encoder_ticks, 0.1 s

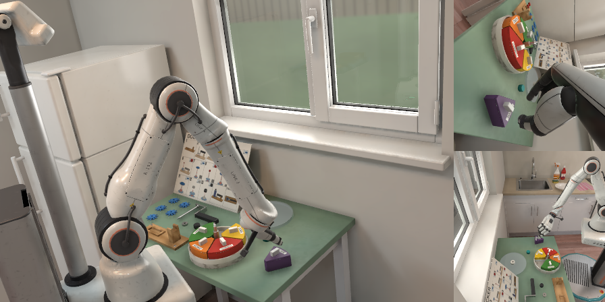R joints 5 27 133 -68 -56 -11, 547 131 114, 60 14 -79, -16 99 5, 23, tips 21 36 177, 21 98 178, 9 62 105, -14 57 94, -31 56 84. Torso joints 574. Base. Camera -69 -1045 957, 37 86 -36, 88 -44 -15
2107,2358,3562,1278,1413,1927,23,21,36,177,21,98,178,9,62,105,-14,57,94,-31,56,84,574,0,0,2048

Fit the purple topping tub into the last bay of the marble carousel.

2113,2382,3548,1268,1409,1922,23,21,35,177,21,97,178,8,63,105,-14,57,94,-31,56,84,574,0,0,2048
